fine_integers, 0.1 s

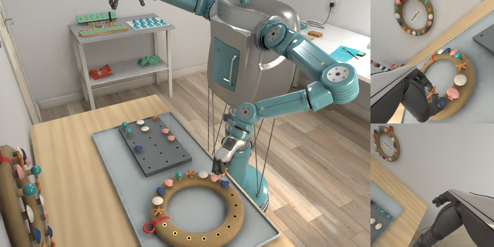R 489 -170 535, 0 0 -100, 100 0 0, 96, tips 15 -12 123, 21 106 124, 4 106 125. L 391 423 94, 1 1 -100, -93 -38 -2, 4, tips 18 -33 107, 18 -58 108, 7 -44 63. Base. Camera 838 1033 820, -37 -73 -57, -89 45 0
48944,-17044,53466,22189,22183,-34,9600,1501,-1200,12308,2122,10562,12426,403,10631,12533,39106,42252,9430,-25925,17418,-41,357,1800,-3279,10669,1829,-5826,10775,660,-4446,6266,0,0,0

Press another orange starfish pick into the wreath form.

48957,-17043,53466,22187,22179,-41,9600,1500,-1198,12309,2123,10560,12426,403,10630,12534,38620,46451,8553,-26694,16224,-15,0,1815,-3912,10327,1945,-5114,10429,661,-4456,6268,1,0,0
